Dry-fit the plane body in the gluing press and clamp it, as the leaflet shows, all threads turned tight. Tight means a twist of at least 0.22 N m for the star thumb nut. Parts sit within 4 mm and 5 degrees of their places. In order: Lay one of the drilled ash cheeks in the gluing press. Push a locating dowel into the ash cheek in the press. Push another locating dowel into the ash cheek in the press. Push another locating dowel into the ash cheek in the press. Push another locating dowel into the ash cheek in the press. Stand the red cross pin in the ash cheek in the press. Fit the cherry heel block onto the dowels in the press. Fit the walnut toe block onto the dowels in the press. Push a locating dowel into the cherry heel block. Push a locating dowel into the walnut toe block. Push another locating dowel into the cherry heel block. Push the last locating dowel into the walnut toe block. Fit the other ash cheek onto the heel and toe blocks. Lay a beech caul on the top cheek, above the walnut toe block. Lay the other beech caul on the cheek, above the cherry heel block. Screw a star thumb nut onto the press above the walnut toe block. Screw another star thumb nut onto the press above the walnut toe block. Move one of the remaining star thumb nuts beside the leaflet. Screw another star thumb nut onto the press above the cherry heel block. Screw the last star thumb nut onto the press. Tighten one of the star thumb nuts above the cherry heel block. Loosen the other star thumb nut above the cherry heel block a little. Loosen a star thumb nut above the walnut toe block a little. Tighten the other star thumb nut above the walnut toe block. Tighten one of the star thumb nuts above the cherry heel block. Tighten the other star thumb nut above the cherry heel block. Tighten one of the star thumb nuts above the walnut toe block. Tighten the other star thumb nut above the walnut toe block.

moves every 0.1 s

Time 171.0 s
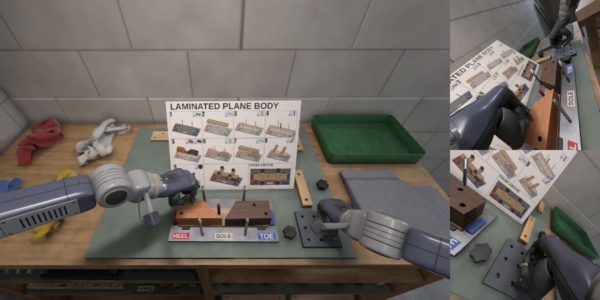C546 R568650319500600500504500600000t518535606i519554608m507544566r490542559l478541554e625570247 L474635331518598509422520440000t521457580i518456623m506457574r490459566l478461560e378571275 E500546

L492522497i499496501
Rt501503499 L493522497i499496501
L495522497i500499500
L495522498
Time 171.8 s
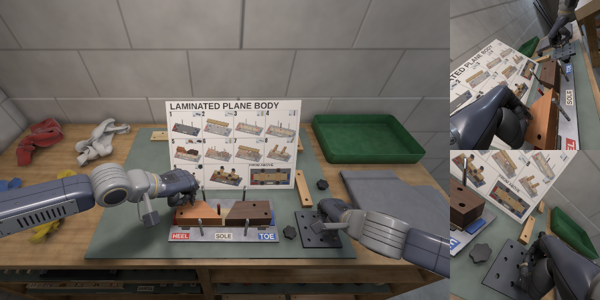C546 R568649319500600500504500600000t518535606i519554608m507544566r490542559l478541554e625570246 L474634330516598507422517440000t521456580i517452624m506457574r490459566l478461560e378570275 E500546

Li499497501
Li499496501
hold
R499499499t501504499i501496498 L498502498
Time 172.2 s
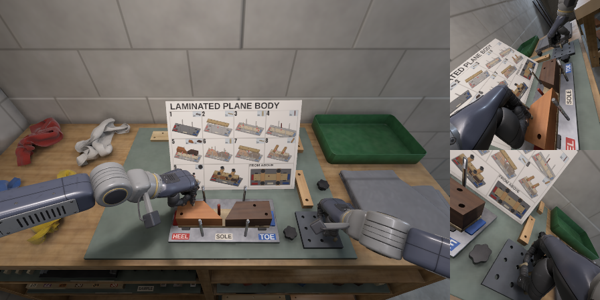C546 R568649319500600500504500600000t518535606i519554608m507544566r490542559l478541554e625570246 L474634329516599507422517440000t521456580i517452625m506457574r490459566l478461560e378570274 E500546

R492495502t500505498i501495497m500500499r500500499l500500499 L499494499
R483490504501501500500m500500498r500501498l500501498 L499485499i499496500e499488501
R473484506m500500497r500501497 L499479499i500498501e499483501
R465478508501501499500l500501498 L500480498i500499500e498484500
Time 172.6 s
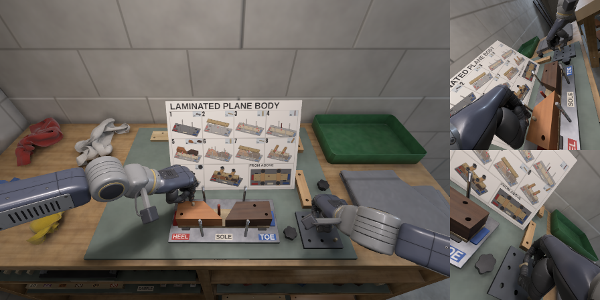C546 R562645320500600500505500600000t518536606i519554608m507545564r490542558l478541552e624572251 L474629329515599507422516440000t521456580i517452625m506457574r490459566l478461560e378566274 E500546

R459476510501502499500 L500488498
R456477510500502499500e480513557 Li500501500
R453481510500502499500e472513561
R452487509e465512559
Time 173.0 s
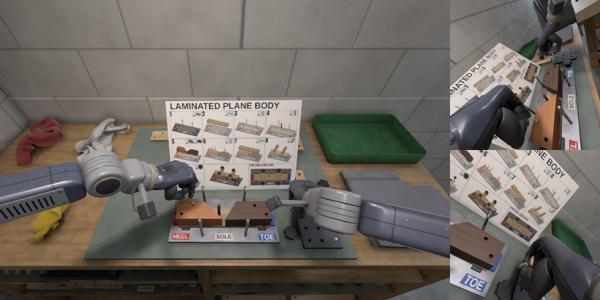C546 R543635325501600501508499600000t518536606i519554608m507544563r490543556l478542551e616577275 L474626329515599506422516440000t521456580i517452625m506457574r490459566l478461560e378563274 E500546

R454493508501501499500e462513552
R458497506501501499500e461511544
R466499504501501500500e467508532
R475500503e474506521
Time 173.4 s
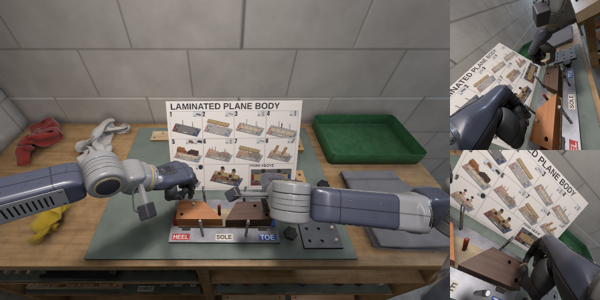C546 R525633328502600502509498600000t518536606i519554608m507544563r490543556l478542551e600582294 L474626329515599506422516440000t521456580i517452625m506457574r490459566l478461560e378563274 E500546

R485504502e483504512
R494508501 L501499499
R499507499
hold
